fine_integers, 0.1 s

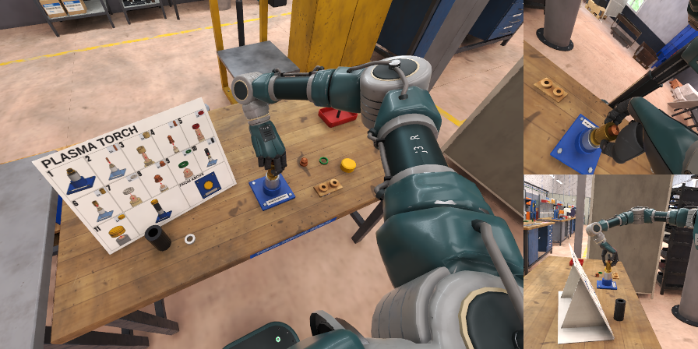R 503 -236 138, 0 -1 -100, -100 -5 0, 25, tips 15 26 124, 24 66 125, 6 66 125, -10 40 63, -21 39 57. Base. Head -24 53. Camera 123 -34 659, 55 -24 -80, -40 -92 0
50323,-23564,13818,22729,-21609,83,2482,1477,2618,12406,2403,6615,12489,603,6586,12471,-972,3999,6329,-2095,3936,5672,0,0,0,-4132,9184

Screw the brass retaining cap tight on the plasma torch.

50296,-23586,13861,21263,-23045,54,1025,1669,4207,11965,2273,5728,12300,594,5695,12175,-972,3999,6029,-2095,3936,5472,10,-10,-1,-4126,9175
